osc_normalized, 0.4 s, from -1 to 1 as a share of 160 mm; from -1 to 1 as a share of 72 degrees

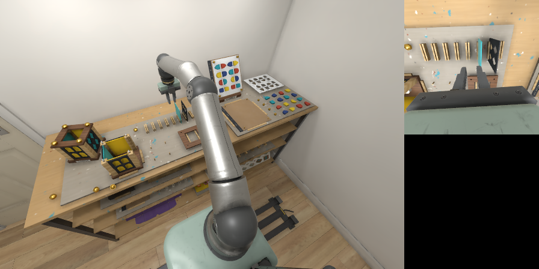R 730 -43 183, 0 0 -100, 5 -100 0, 22. Base. Camera 2 116 727, 58 -29 -76, -44 -90 0

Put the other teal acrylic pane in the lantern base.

[0.045, -0.134, -0.169, 0.004, 0.003, -0.029, 0.60, 0.000, 0.000, 0.000]
